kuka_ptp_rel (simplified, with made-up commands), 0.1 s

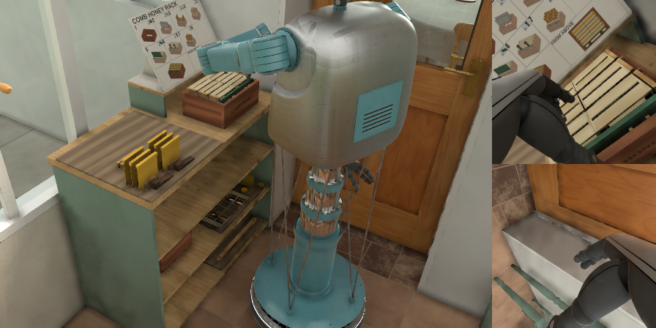R joints 31 13 -122 45 -110 76 -68, 60 -292 609, -85 -6 -52, 23 -93 -27, 96, tips 15 -12 123, 21 106 124, 4 106 125. L joints 71 6 -84 84 28 -97 99, 527 13 973, 5 1 -100, -91 -42 -5, 63, tips 15 7 124, 18 -99 126, 6 -43 80. Torso joints 386. Base. Camera -937 1025 1822, 66 -48 -58, -57 -82 3

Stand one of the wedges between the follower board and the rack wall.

L: GRIP(72.1)
L: SET_middle({middle_x 0.0, middle_y -0.2, middle_z -1.4})
